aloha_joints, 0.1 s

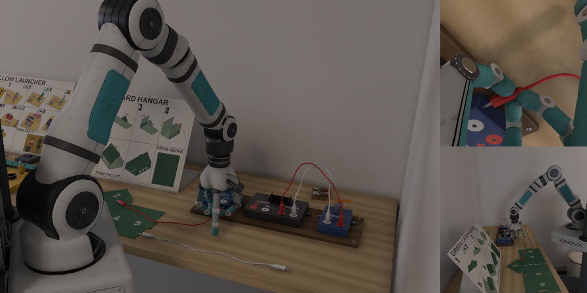R joints -33 26 113 0 42 -104, 470 263 25, 0 0 -100, -72 69 0, 7, tips 0 -12 132, 89 -29 145, 6 8 132, -7 10 133, -100 -32 140. Torso joints 544. Base. Camera 42 -788 617, 36 87 -33, 93 -37 3
[-0.569, 0.446, 1.965, 0.001, 0.733, -1.810, 0.05, 0.000, -0.012, 0.132, 0.089, -0.029, 0.145, 0.006, 0.008, 0.132, -0.007, 0.010, 0.133, -0.100, -0.032, 0.140, 0.544, 0.000, 0.000, 0.000]

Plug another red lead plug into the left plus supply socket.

[-0.573, 0.453, 1.948, 0.000, 0.740, -1.805, 0.00, 0.000, -0.007, 0.128, 0.089, -0.029, 0.145, 0.003, 0.004, 0.128, -0.004, 0.004, 0.128, -0.100, -0.032, 0.140, 0.544, 0.000, 0.000, 0.000]
